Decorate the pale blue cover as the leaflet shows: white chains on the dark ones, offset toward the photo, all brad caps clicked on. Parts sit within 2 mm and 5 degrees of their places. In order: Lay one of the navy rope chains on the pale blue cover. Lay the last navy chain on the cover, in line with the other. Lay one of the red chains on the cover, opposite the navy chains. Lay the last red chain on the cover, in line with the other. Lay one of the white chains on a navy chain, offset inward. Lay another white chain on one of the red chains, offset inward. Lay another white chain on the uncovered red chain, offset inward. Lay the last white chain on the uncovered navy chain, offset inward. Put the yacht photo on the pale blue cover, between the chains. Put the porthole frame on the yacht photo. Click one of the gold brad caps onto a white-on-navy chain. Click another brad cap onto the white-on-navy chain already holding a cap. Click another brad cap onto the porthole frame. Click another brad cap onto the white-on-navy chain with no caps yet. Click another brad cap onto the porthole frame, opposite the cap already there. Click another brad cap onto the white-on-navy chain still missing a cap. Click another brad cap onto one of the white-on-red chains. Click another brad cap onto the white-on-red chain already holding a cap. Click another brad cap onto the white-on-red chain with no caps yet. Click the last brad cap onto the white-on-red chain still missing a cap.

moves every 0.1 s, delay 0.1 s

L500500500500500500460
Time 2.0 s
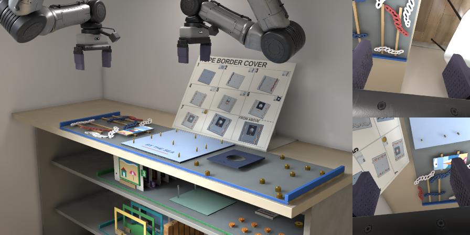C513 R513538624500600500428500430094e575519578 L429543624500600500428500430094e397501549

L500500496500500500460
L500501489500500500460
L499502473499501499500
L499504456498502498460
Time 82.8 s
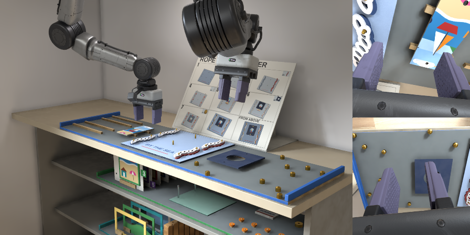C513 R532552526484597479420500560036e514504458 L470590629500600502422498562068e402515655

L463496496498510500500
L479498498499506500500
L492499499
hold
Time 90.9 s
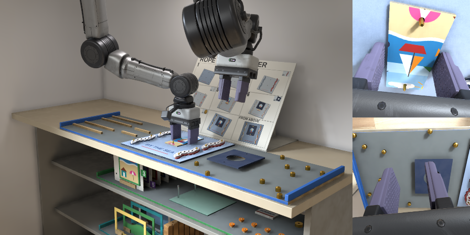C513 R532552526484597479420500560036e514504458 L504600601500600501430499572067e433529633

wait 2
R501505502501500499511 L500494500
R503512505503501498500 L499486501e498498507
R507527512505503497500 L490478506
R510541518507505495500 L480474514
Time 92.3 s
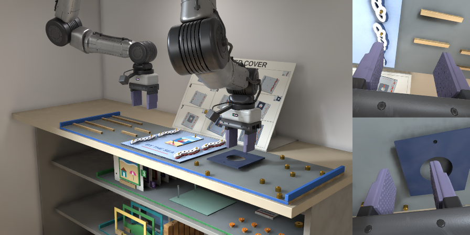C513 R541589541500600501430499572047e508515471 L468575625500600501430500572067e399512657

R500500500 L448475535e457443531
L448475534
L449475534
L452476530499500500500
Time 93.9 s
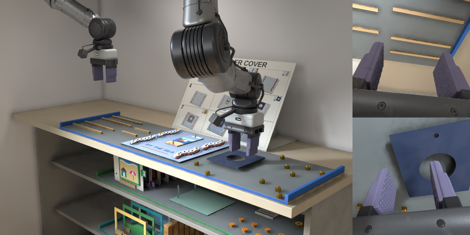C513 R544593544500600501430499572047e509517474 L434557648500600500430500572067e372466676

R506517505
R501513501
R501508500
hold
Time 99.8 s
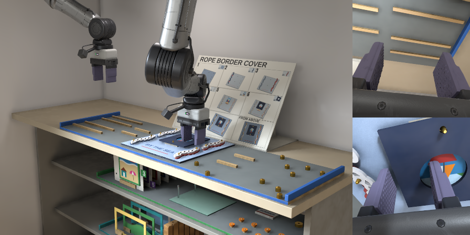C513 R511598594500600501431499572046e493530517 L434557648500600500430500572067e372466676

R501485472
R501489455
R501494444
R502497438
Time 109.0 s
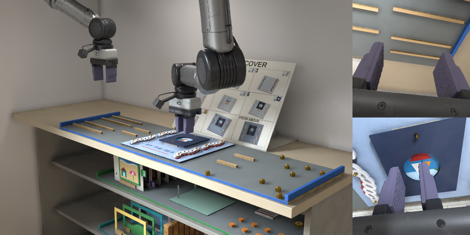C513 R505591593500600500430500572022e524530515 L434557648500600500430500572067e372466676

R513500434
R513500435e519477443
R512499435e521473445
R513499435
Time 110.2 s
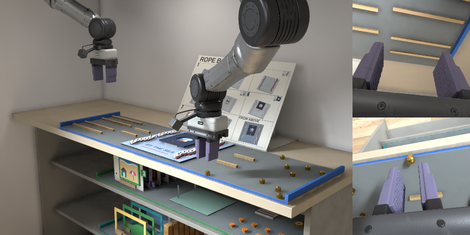C513 R517590526500600500430500572022e541501461 L434557648500600500430500572067e372466676

hold
R499504501
R500509501
R500517501
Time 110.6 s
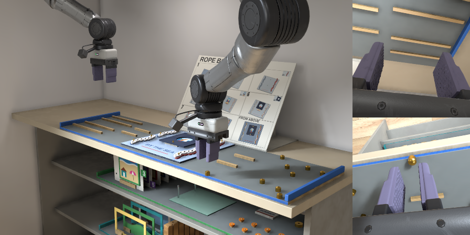C513 R517592526500600500430500572022e541502461 L434557648500600500430500572067e372466676

R501522501e497509509
R500521501
R500516501
R499510500
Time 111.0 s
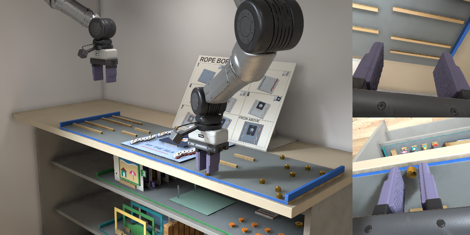C513 R517600527500600500430500572022e539505465 L434557648500600500430500572067e372466676

R500505500
R501502500
hold
hold
R500500500500500500478
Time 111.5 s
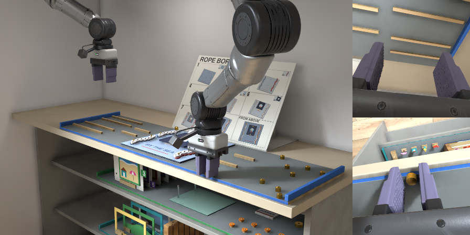C513 R518601527500600500430500572022e539506465 L434557648500600500430500572067e372466676

hold
hold
hold
hold
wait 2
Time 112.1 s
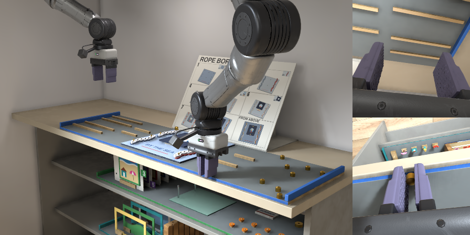C513 R517601527500600500430500572012e539506465 L434557648500600500430500572067e372466676

hold
R500494500
R500487501
R499480504
R496476510
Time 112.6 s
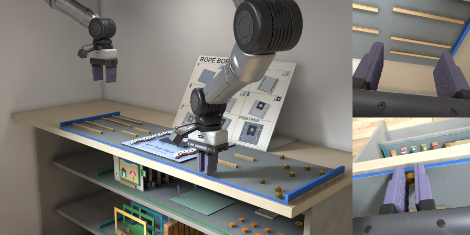C513 R517598527500600500430500572012e539505464 L434557648500600500430500572067e372466676

R489482527
R483492544
R478499557e481535537
R478500560
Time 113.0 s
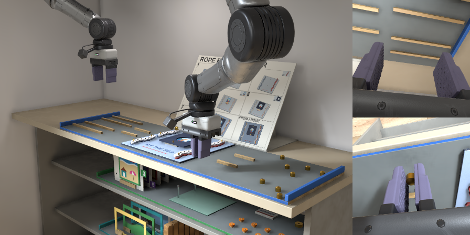C513 R513592540500600500430500572012e537509468 L434557648500600500430500572067e372466676

R478499561
R477500561
R477500561
R478500561e478522554
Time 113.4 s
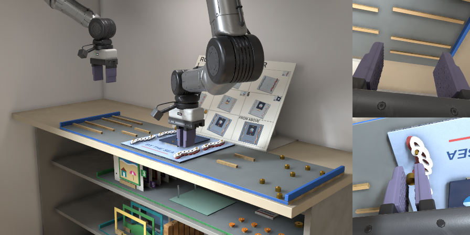C513 R504592565500600500430500572012e527523487 L434557648500600500430500572067e372466676

R477499560e480518556
R477499561
R477499561
R477499560
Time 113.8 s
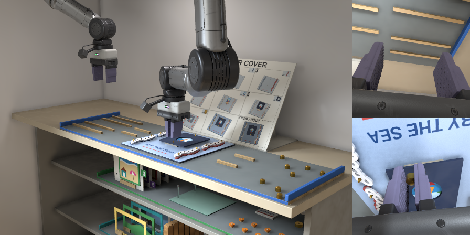C513 R495592590500600500430500572012e518530510 L434557648500600500430500572067e372466676

R478500559
R479500555
R485502541e488496542
R491504524e495496526
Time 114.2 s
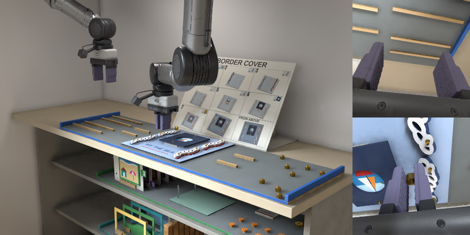C513 R486592614500600500430500572012e509531534 L434557648500600500430500572067e372466676

R497504509
hold
hold
hold
R500503500
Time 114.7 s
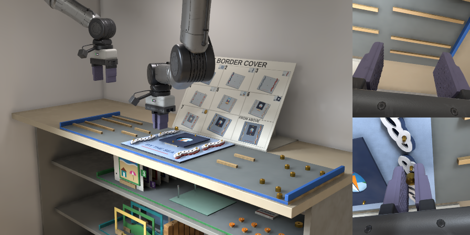C513 R485593618500600500430500572012e508530541 L434557648500600500430500572067e372466676

R500505500
R500506501
R501506501
R500506500
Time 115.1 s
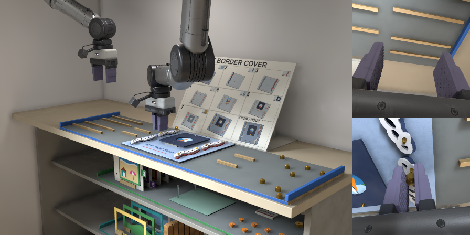C513 R485595618500600500430500572012e508530541 L434557648500600500430500572067e372466676

R500506500
R500506500
R500506500
R500504500
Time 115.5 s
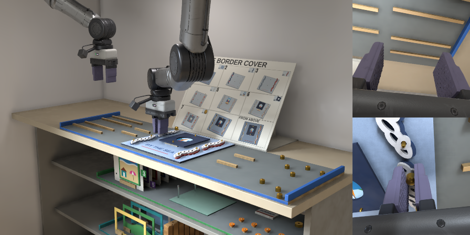C513 R485597618500600500430500572012e507530542 L434557648500600500430500572067e372466676

R500505500
hold
hold
hold
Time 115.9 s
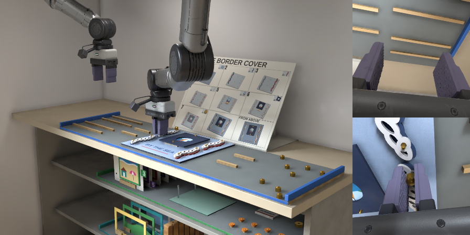C513 R485598618500600500430500572012e507530542 L434558648500600500430500572067e372466676

R501502500
R501500500500500500510
hold
hold
hold
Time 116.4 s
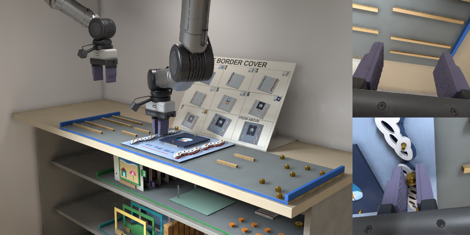C513 R485598618500600500430500572022e507530542 L434557648500600500430500572067e372466676

hold
R499500500
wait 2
R500494500
R503487498
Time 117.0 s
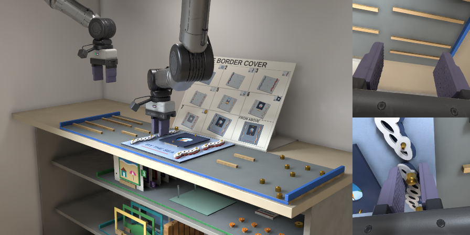C513 R485598618500600500430500572022e507530542 L434557648500600500430500572067e372466676

R514484492
R527486483
R542492474
R551497467e536502463
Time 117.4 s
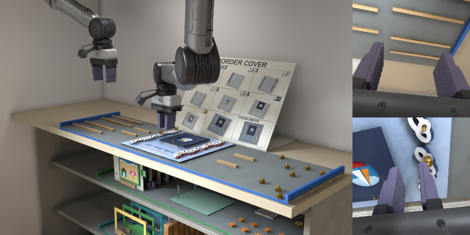C513 R494591612500600500430500572022e514531533 L434557648500600500430500572067e372466676

R556500464e540499461
R558500464
R557499465
R557499464
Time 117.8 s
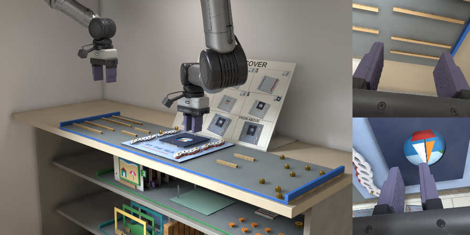C513 R514591599500600500430500572022e525531521 L434557648500600500430500572067e372466676

R557500464
R557500464
R556499464e534482467
R556499464e534480469
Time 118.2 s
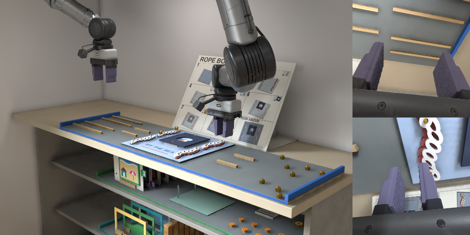C513 R540591582500600500430500572022e542524502 L434557648500600500430500572067e372466676

R557499465
R557499465
R555499465
R552500467
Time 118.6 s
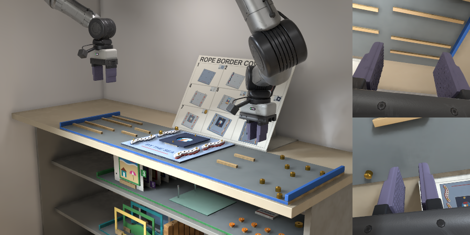C513 R560590569500600500430500572022e551518494 L434557648500600500430500572067e372466676

R538500476
R524499485
R509500494
R503500498
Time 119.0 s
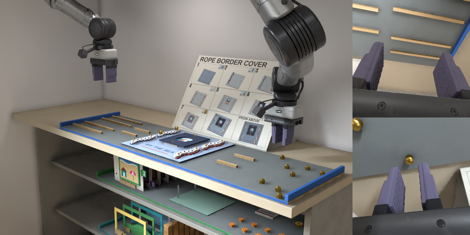C513 R575590559500600500430500572022e558510487 L434557648500600500430500572067e372466676

hold
R500500500
hold
R500504500
R500509500
R499517500
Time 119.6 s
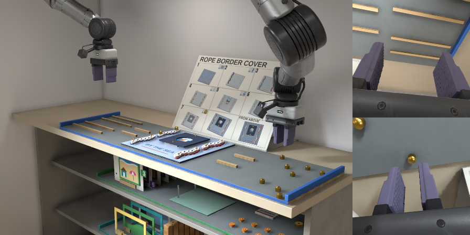C513 R575591559500600500430500572022e558511487 L434557648500600500430500572067e372466676

R499522500
R499521500
R500516500
R500510500
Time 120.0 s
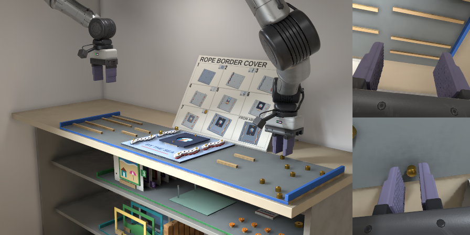C513 R574598559500600500430500572022e556513490 L434557648500600500430500572067e372466676

R500506500
hold
hold
hold
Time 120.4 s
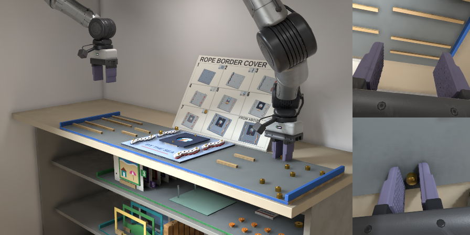C513 R574601559500600500430500572022e555514491 L434557648500600500430500572067e372466676

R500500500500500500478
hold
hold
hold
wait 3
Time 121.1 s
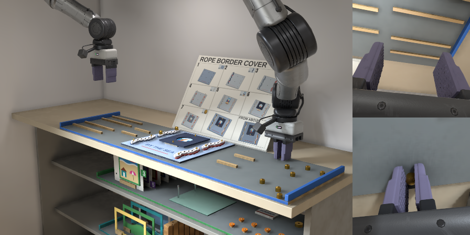C513 R574601559500600500430500572012e555514491 L434557648500600500430500572067e372466676

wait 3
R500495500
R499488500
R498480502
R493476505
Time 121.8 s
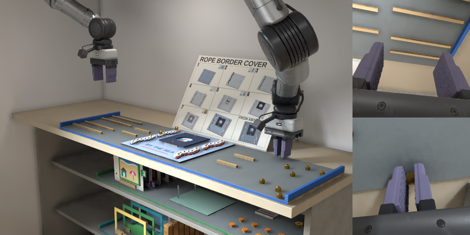C513 R574598559500600500430500572012e556514490 L434557648500600500430500572067e372466676

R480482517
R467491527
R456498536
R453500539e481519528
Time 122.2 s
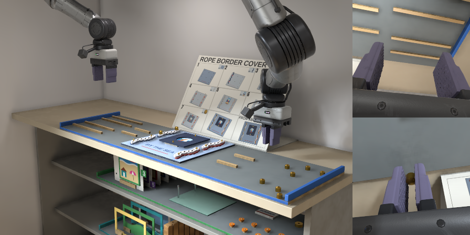C513 R565592567500600500430500572013e554515491 L434557648500600500430500572067e372466676

R452500540e480519531
R452500540
R451500540
R451500540
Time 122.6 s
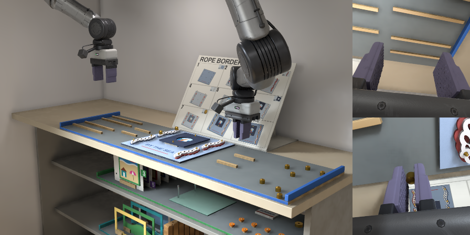C513 R543592586500600500430500572012e543525507 L434557648500600500430500572067e372466676

R452500540
R452500539
R452500538
R457500536e475506536
